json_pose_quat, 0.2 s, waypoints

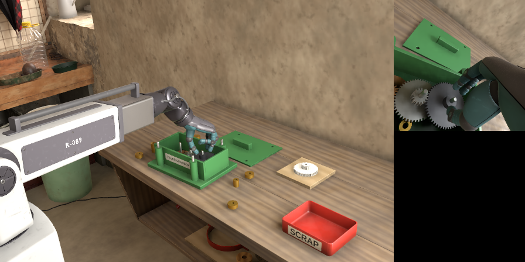R 741 4 86, 1 0 -100, 90 -44 1, 29, tips 15 25 121, 24 70 123, 6 70 123, -9 31 77, -18 32 69. Base. Camera -257 -791 743, 70 57 -42, 60 -79 -7
{"arm": {"position": [0.741, 0.004, 0.086], "rotation": [0.002, 0.849, 0.528, 0.002], "gripper": 0.029, "thumb": [0.015, 0.025, 0.121], "index": [0.024, 0.070, 0.123], "middle": [0.006, 0.070, 0.123], "ring": [-0.009, 0.031, 0.077], "little": [-0.018, 0.032, 0.069]}, "base": [0.000, 0.000, 0.000]}

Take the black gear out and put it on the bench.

{"arm": {"position": [0.741, 0.003, 0.086], "gripper": 0.034, "thumb": [0.015, 0.023, 0.122], "index": [0.024, 0.072, 0.123], "middle": [0.006, 0.072, 0.123], "ring": [-0.008, 0.031, 0.078], "little": [-0.017, 0.033, 0.071]}}
